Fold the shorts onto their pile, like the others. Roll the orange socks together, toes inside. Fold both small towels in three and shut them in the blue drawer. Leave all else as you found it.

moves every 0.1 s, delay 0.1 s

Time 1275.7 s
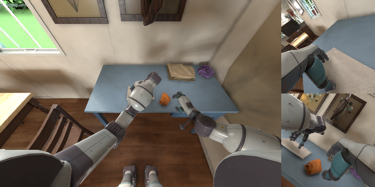C552 R567645347490582556486443581059t521518653i530597655m505598655e665584228 L498670392500600500595500468089t521497653i530387655m506387655e462641289 E500552

L500499500
hold
R501500501
hold
hold
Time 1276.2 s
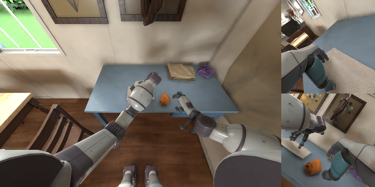C552 R567645347490582556486443581059t521518653i530597655m505598655e665584228 L498670392500600500595500468089t521497653i530387655m506387655e462641289 E500552

hold
L500502500
R500500501 L500507500
L500512500
L500513500
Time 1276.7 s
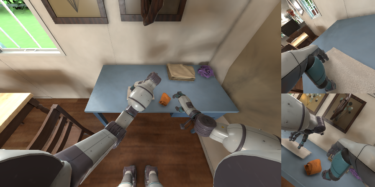C552 R567645347490582556486443581059t521518653i530597655m505598655e665584228 L498671392500600500595500468089t521497653i530387655m506387655e462641289 E500552

L500511500
L500507500
L500505500
L500503500
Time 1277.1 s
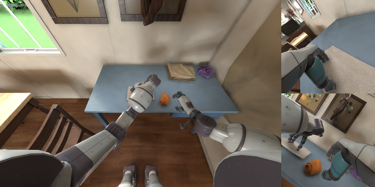C552 R567645347490582556486443581059t521518653i530597655m505598655e665584228 L498675392500600500595500468089t521497653i530387655m506387655e463641288 E500552

L500503500
L500503500
L500504500
hold
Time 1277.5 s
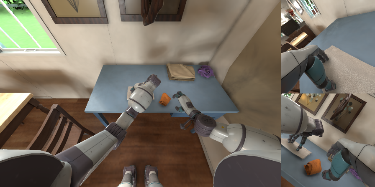C552 R567645348490582556486443581059t521518653i530597655m505598655e665584229 L498676392500600500595500468090t521497653i530387655m506387654e463642288 E500552

hold
Lt501501500
Li499499499
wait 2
L499502500
L498502500499506500500
L496502501499513499500
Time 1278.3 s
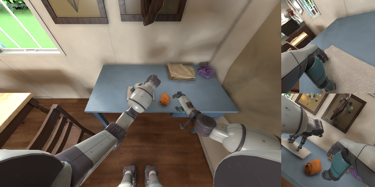C552 R567645348490582556486443581059t521518653i530597655m505598655e665584229 L498676392500600500595501468090t521497653i529387654m506387654e463642288 E500552

L494502501500518499500
L494503500500519499500i501500501
L494503500500519500500
R500500500 L495502500500519499500t499500500
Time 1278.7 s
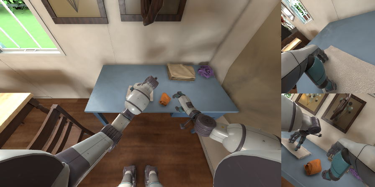C552 R567645348490582556486443581059t521518653i530597655m505598655e665584229 L496676392500600500586500450091t523498653i529386654m506388654e455644285 E500552

L494503500500520499500t498499500m501498500
L494503500500520499500
L494503500500519499500i501501500
L494502500500519499500
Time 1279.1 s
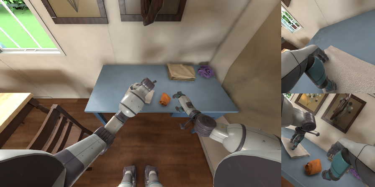C552 R567645347490582556486443581059t521518653i530597655m505598655e665584229 L495676392500600500573500431091t523498653i530386655m506387654e444645283 E500552

L494503501500520499500t498499501
L494503501499520499500m500498501
L496502500499519499500
L498503500500519499500t498501500m499499501
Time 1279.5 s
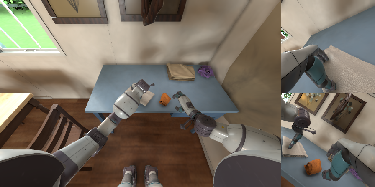C552 R567645347490582556486443581059t521518653i530597655m505598655e665584229 L492676392500600500550500413090t522498654i530387655m506387654e434645281 E500552

L500503500500520499500t499497500i500503500m500502500
L500503500500520499500t500491500i499507500m500504499
L500503500499520499500t500484500i499511500m500506499
L499503499499519499500t500487500i500509500m500505500
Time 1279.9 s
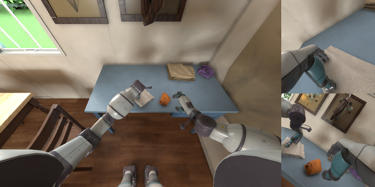C552 R567645347490582556486443581059t521518653i530597655m505598655e665584229 L492676392499600500529500404088t522497654i530388655m506388655e425644280 E500552

L500503499499519499500t500493499m500505500
L499503500500519499500i500504500m500505500
L500503500500520499500t499499499i500504500m500505500
L500503500499520499500i500504500m500504501
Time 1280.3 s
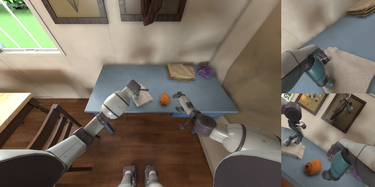C552 R567645347490582556486443581059t521518653i530597655m505598655e665584229 L492676392499600500500500400068t523485653i529397655m506396654e416642281 E500552

L500502500499520499500m500503501
L500503500499519499500m500503500
L499503500499519499500i501502500
L500503500499520499500
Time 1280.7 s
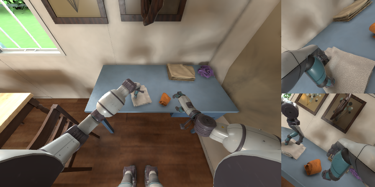C552 R567645347490582556486443581059t521518653i530597655m505598655e665584228 L492676392499600500474500403063t523484653i529400655m505401654e408638283 E500552

L499503498499520499500
L501503496499519499500m501500501
L500503494499519499500
L501503492499520499500
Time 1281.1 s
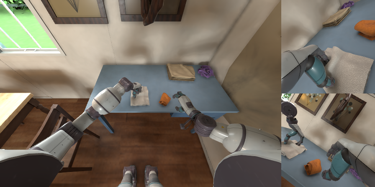C552 R567645347490582556486443581059t521518653i530597655m505598655e665584229 L492676392499600500450500414062t523483653i530401655m505402654e401633286 E500552

L500503491499520499500i500502500m500501500
L501503490499519499500
L501503489499519500500
L501503488499520500500
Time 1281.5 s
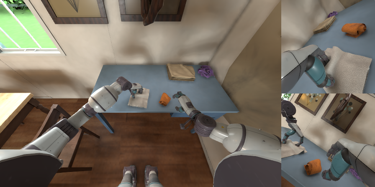C552 R567645347490582556486443581059t521518653i530597655m505598655e665584228 L492676389500600501429501430061t522483653i530401655m506403654e396628288 E500552

L501503488498520500500
L501503487498519499500
L501503487498519499500
L501503486499519500500
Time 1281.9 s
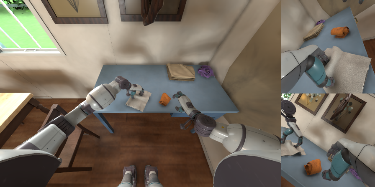C552 R567645347490582556486443581059t521518653i530597655m505598655e665584228 L493676384500600501413500450060t522483653i530402655m506404654e392624291 E500552

L501503486499519500500
L501503485499520500500
L500503486498520500500
L501503485498519500500
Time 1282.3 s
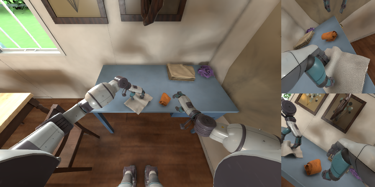C552 R567645347490582556486443581059t521518653i530597655m505598655e665584229 L494676379500600501403501475060t521483653i530402655m506404654e391621293 E500552

L501503485499519500500
L501503484499519500500i500501500
L501503484499520500500
L501503484499520501500
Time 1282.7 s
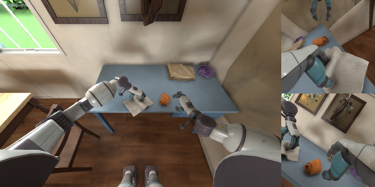C552 R567645347490582556486443581059t521518653i530597655m505598655e665584228 L494676373501600501400501500060t521483653i530402654m506404654e391620295 E500552

L501503484499519501500t500499500
L501503484498518501500
L501503488498513500500
hold
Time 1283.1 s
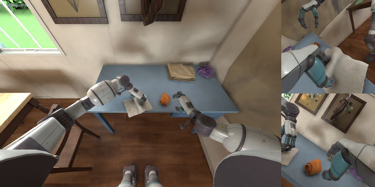C552 R567645347490582556486443581059t521518653i530597655m505598655e665584228 L494676367500600501403500526060t521484653i529402654m506404654e393618298 E500552

hold
hold
hold
hold
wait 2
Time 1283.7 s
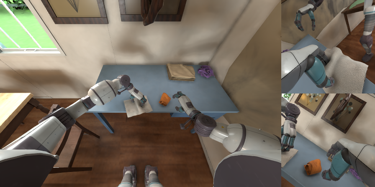C552 R567645347490582556486443581059t521518653i530597655m505598655e665584228 L494676366501600500405501531060t520484653i529402654m506404654e393618299 E500552

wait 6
L500502499500504501500
L501501499500509501500
L502500499500513501500
L502501500499513500500
L502501500499513500500
